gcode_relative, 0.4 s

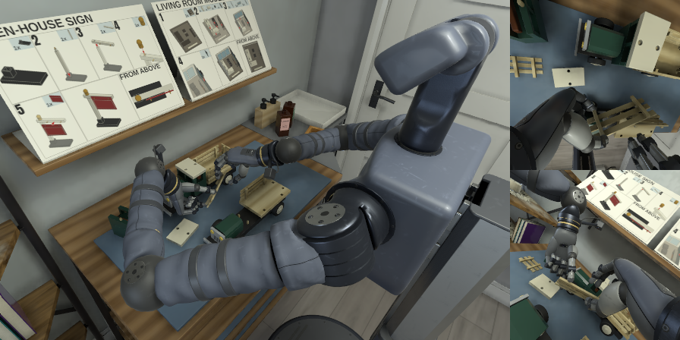R 496 51 208, 37 23 -90, 82 38 43, 27, tips 15 26 125, 24 67 126, 7 68 126, -10 41 66, -21 40 59. L 508 117 156, -50 -78 -38, -37 -20 91, 35, tips 15 -11 124, 14 -77 125, 6 -45 63, -10 -42 56, -22 -42 51. Base. Camera -21 541 820, 49 -60 -63, -75 -66 5

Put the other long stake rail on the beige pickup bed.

T1 G91 G1 X5.3 Y3.2 Z-5.6 A-0.9 B-0.1 C1.4 S27.2
T2 G91 G1 X0.0 Y0.0 Z0.0 A0.0 B0.0 C0.0 S19.6
